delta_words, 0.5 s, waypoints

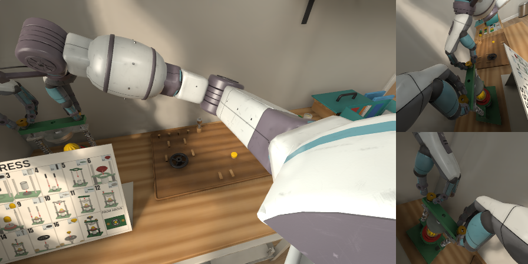R -407 338 480, 1 100 0, -60 0 80, 23, tips 21 37 153, 34 79 155, 9 82 154. L -550 336 439, 0 100 -1, -69 -1 -73, 24, tips 23 -33 154, 33 -77 155, 8 -77 155. Base. Head -52 42. Camera 637, 0 66 75, 100 0 0

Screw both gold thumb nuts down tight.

R right 2 up 1 away 1 ccw 49 open 12t500494500i499507500m500503501 L near 1 ccw 49 open 12t499503500i500491500m501492499 B500500500
